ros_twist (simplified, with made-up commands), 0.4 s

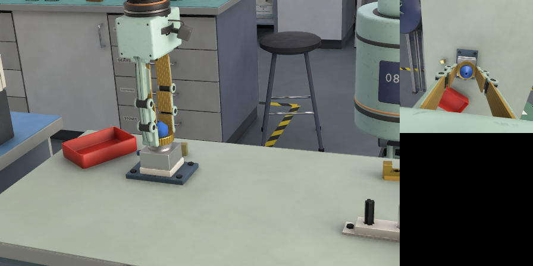R 773 -418 103, 0 0 -100, 100 -5 0, 59. Camera 1909 165 608, -85 -37 -38, -37 93 -6

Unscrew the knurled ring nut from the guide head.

twist: {linear: {x: -0.001, y: -0.001, z: 0.000}, angular: {x: 0.00, y: 0.00, z: 1.54}}
gripper: {position: 0.047}
